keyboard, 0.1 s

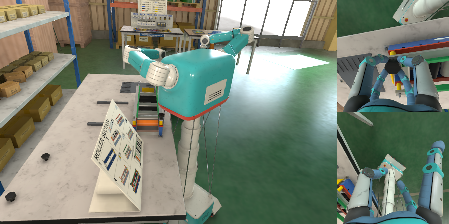R 287 518 1639, -1 100 0, 64 1 -77, 32, tips 0 -23 123, 92 0 112, 0 23 123, -94 0 111. L -38 600 1486, 0 100 0, 64 0 -77, 32, tips 0 23 123, 22 0 123, 0 -23 123, -23 0 123. Base. Camera 1586, 3 49 87, 100 -6 0

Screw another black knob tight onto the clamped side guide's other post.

L> d1 w1 q12 z2
